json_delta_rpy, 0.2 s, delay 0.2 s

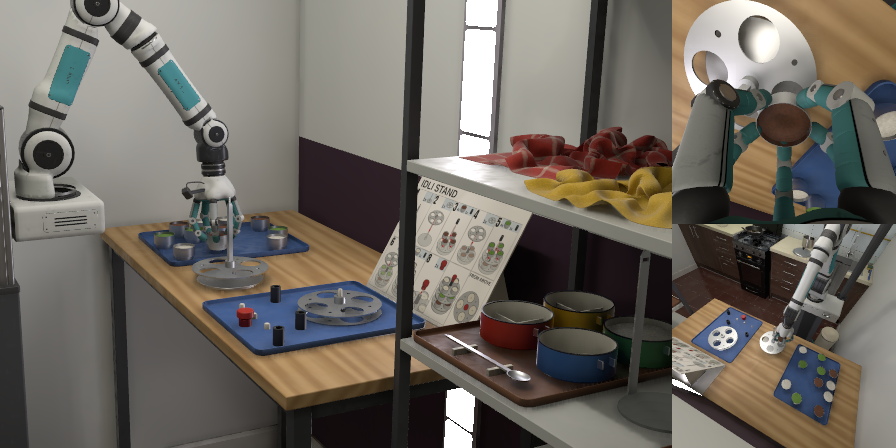R 452 -68 107, 2 -9 -100, 45 89 -7, 51, tips 0 -33 146, 32 -10 146, 20 27 146, -20 28 146, -32 -10 146. Base. Camera -348 -2233 707, 45 86 -24, 89 -46 2

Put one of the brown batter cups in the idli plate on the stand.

{"arm": {"position": {"x": -0.8, "y": -0.8, "z": -19.0}, "grip": 0.23, "ring": {"ring_x": -1.1, "ring_y": -0.9, "ring_z": -0.6}, "little": {"little_x": -0.7, "little_y": 1.1, "little_z": -0.5}}}
